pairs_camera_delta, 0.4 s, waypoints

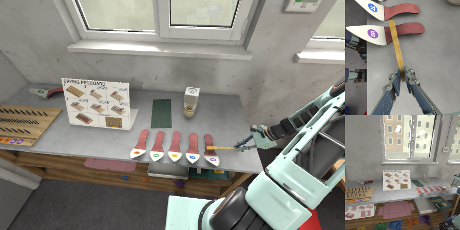R 365 182 785, -46 50 73, 1 -82 57, 13. Base. Head 6 49. Camera 757, 0 -66 -75

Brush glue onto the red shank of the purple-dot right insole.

position x=+2 y=-50 z=+40 rotation rx=-13.3 ry=+0.2 rz=-0.3 grip=-4 | base forward=+0 left=+0 turn_left=+0.0 | head pan=-0.2 tilt=-0.1
